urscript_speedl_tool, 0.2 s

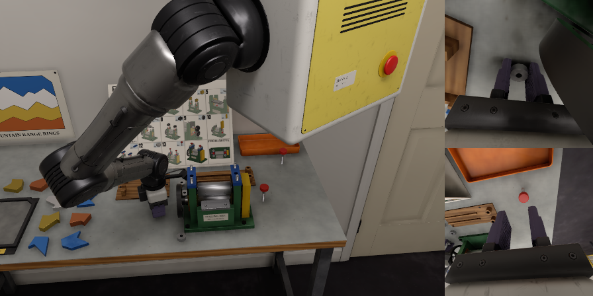R 199 642 1123, 0 100 0, 100 0 8, 30. L -201 814 842, 0 100 1, 34 1 -94, 24. Base. Camera 830, 0 57 82, 100 1 0

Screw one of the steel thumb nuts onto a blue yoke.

speedl(in_tool([0.000, 0.000, 0.000, 0.00, 0.00, 0.00]), a=5) # right
rq_move(175) # right
speedl(in_tool([0.001, -0.001, -0.100, 0.00, 0.00, 0.00]), a=5) # left
rq_move(255) # left
set_base([0.000, 0.000, 0.00])
